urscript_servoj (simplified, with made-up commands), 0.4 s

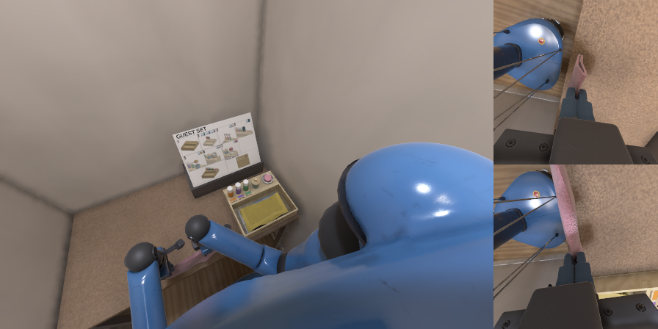R joints -41 -2 114 0 -112 -49, 331 5 152, 0 0 -100, 100 1 0, 6. L joints -10 -14 126 0 -111 100, 332 170 151, 0 0 -100, 100 1 0, 4. Torso joints 810. Base. Camera 96 -40 911, 55 -31 -78, -49 -87 0
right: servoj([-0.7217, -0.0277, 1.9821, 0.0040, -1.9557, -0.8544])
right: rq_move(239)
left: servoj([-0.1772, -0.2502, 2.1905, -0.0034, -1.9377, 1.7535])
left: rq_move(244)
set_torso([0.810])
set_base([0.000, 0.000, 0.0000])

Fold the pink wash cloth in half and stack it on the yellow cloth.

right: servoj([-0.7234, -0.0211, 1.9732, 0.0006, -1.9565, -0.8522])
right: rq_move(236)
left: servoj([-0.1702, -0.2503, 2.1885, -0.0037, -1.9371, 1.7441])
left: rq_move(250)
set_base([-0.033, -0.058, -0.0400])
